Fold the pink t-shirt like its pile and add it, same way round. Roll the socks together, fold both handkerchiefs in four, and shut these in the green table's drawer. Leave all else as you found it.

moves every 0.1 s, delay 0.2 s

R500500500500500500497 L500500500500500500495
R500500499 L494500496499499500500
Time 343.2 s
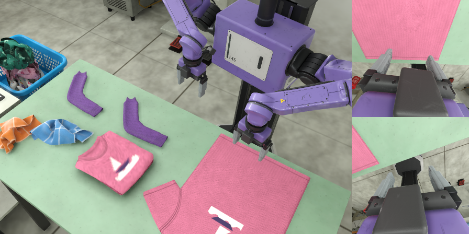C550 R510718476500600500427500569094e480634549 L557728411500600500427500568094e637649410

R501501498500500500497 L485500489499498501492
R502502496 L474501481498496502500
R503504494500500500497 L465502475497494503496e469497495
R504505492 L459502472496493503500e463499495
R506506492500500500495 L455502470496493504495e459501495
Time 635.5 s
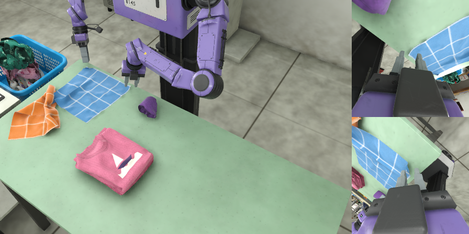C550 R388748553507589454485546587023e382636633 L445746511478596514403480486032e521687449

hold
R497496497504498501504 L497495495499503499500
R494492493509497503508 L494489490497507499503
R491490488513495504500 L490485484495510498500
R489489485514493505504 L488485481495512497500e484487492
R488488483514492505500 L486485479495513497500e484487493
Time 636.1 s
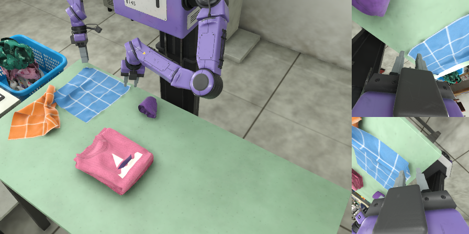C550 R387746552506592460482540590031e379636631 L444744509479597513402480491035e518684447

R487488482514491505504 L485486478495514497504e485486493
R487488481512491505500 L485488477494514497500e485486494
R487489481511491504500 L485490477495514497500e486487495
R487490481508492503500 L486493478496514497500e488489496
R487491480506491502500 L486495479497515498500e489491498
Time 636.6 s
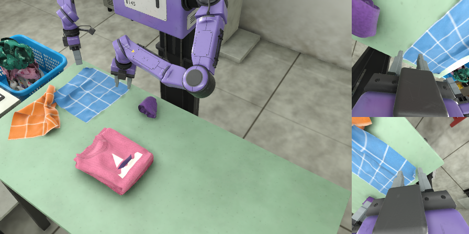C550 R381741544503598481468519593039e370640622 L437737499486599509402485513039e512678444

R488492479505491502500 L485496479497516498500e490492498
R487492478504490502503 L484497480497517498503e489494500
R486492476504489502500 L482497479497519498500e487494501
R484492474503488501500 L481498479497520499500e487495501
R484493473503488501500 L480498479497521499500e486495502
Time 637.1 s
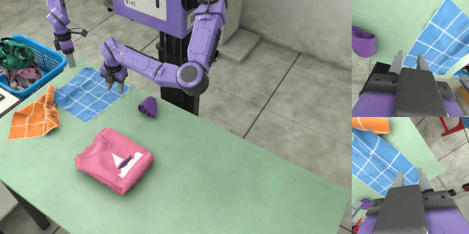C550 R375737535502600490455509589042e362644612 L430735490491599507408489538042e506674443

R484492472503487501500 L479498479497522499500e484496503
R484492471503487502500 L479497479497523498500e483495504
R484492471503487502500 L479498479497523499500e483497505
R484493471502487501503 L479498480497523499500e483497506
R484494472502487501500 L479499481497522499503e484498507
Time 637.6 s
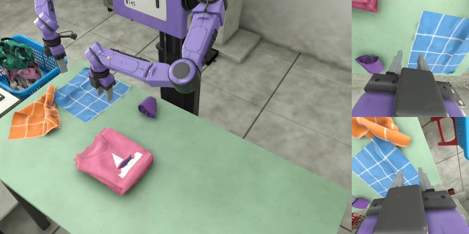C550 R368734522501600495438504578042e356646600 L421734481496600504426494567042e499672445

R485494473502487501500 L480498482497521499500e483497507
R486495475502488501500 L481499484498520499500e484498507
R487495476501489501500 L482499484498519499500e486498507
R488495478500490501500 L484499486498517500500e487499507
R490496480500491501500 L485499488498515500500
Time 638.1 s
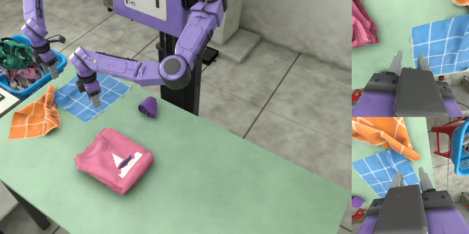C550 R361731510500600499423501564045e352647588 L412734472499600502452498588042e492671448

R492498484500492500500 L488500491499513500500
R495499490 L492500494499508500500
R497499495500498500500
R500499499
hold
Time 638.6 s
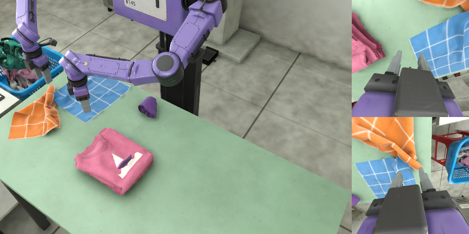C550 R357730503500600499416501555045e351648582 L406734468500600500471500596045e488671450

L501499500500500500500
hold
hold
R500502502500504500500 L499502501500505500500
R500503505500509500500 L499504502500510500497
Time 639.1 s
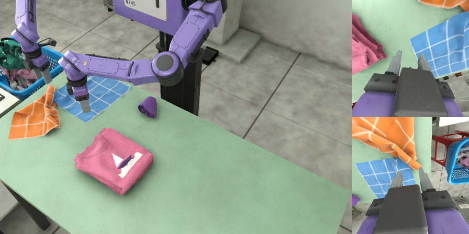C550 R357730503500600499416500555045e351647582 L406733468500600500471500596045e488670450

R500505508500514500500 L498506503500515500500e499506504
R499505509500516500500 L498507503500517500500e500506504
R499507510500518500500 L498508504500519500500e498507505
R499507510500519500500 L498508504500521500497e498505505
R500509510500521500500 L497509504500522500500e498505505
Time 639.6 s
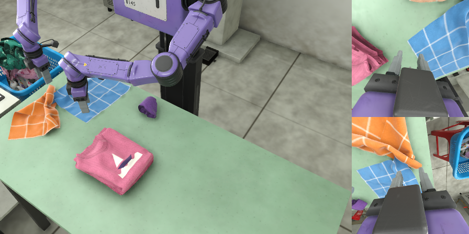C550 R357732506500600499429500570045e352648584 L405736469500600500492500600042e487672452

R500509511500521500500 L497509504500523500500e497505506
R500510511500521500500 L497510504500523500500e498506506
R500510510500520500497 L498510504500522500497
R499510510500519500497 L498510504500521501500
R499511509500518500500 L498511503500519501500
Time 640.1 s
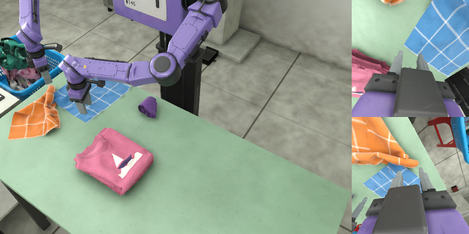C550 R357736510500600499455500589044e352648588 L404740471500600500528500596036e486675454

R500511509500516500500 L498511503500517500500
R500511507500513500500 L498511503500514500497
R500511505500510500500 L499510502500511500500e499507506
R500511504500507500500 L499509501500508500500
R500511502500504500500 L499509501500505500500
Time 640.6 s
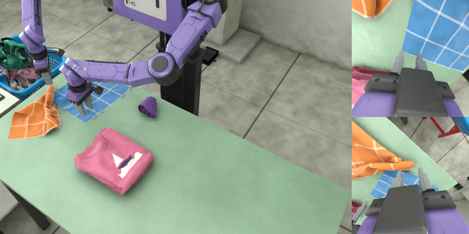C550 R356741514500600500478500597042e353649589 L403745472500600500551500586033e485676456

R501511501 L500509500
R500512500 L500509500
R500513500 L500509500
R500513500 L500509500
R501513500 L500509500
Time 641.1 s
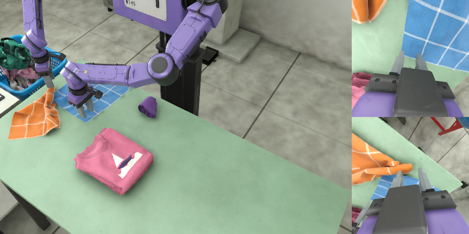C550 R356747515500600500481500598042e352650587 L403749472500600501555499584033e484678458

R500513500 L500508500
R500512500 L501508500
R500510500 L501507500
R500508500 L500506500
R500506500 L500505500
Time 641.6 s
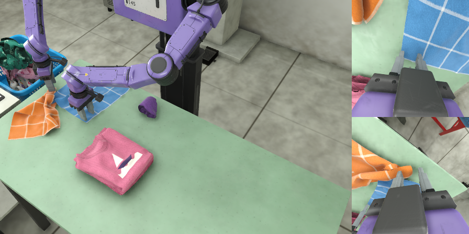C550 R357753515500600500481500598042e352652585 L403753472500600500555500584033e484679459

R500505500 L500504500
hold
L500501500
hold
hold
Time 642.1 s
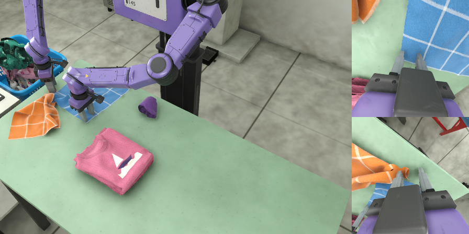C550 R356754514500600500481500598042e352652584 L403755472500600500555500584033e484679460

hold
R501500499500500500494 L501500501500500500494
R501500497500500500487e501505500 L502500502500500500490
R501500496e500504498 L502500503e503504501
R501500495500501500494 L502501503500500500494
R501500495 L502501504
R501500494500500500494 L503501504500500500495
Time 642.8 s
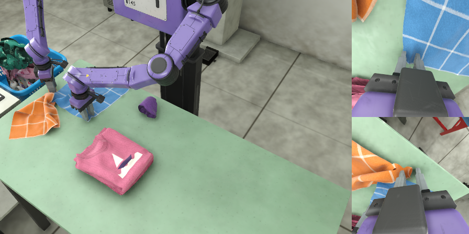C550 R357754513500600499481500598023e352653584 L403755473500600500555500584017e484680460

R501500494 L503501504
R501500494500500500493 L503501504500500500496
R501500495
R501501495500500500496 L502501503500500500497
L502501502
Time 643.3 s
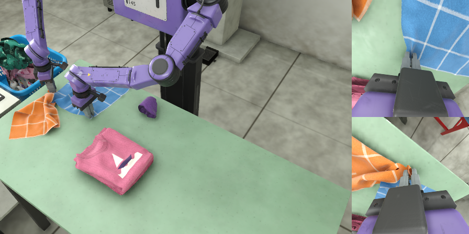C550 R357754511500600500482500598010e352654581 L404755475500600500555500584007e485681460

R501500497500500500504 L502501502500500500504
hold
hold
hold
R500500500500500500495 L500501500500500500495
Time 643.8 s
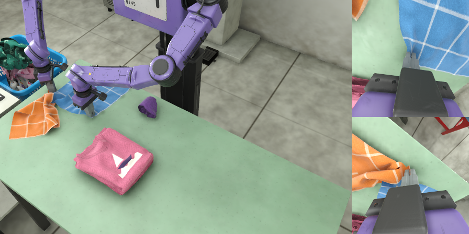C550 R358754510500600500482500598004e352654580 L405755476500600500555500584003e486681459

hold
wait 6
R499499500 L501499500
R498497500 L501497499
R498495500 L501496499
R498494500 L501495498
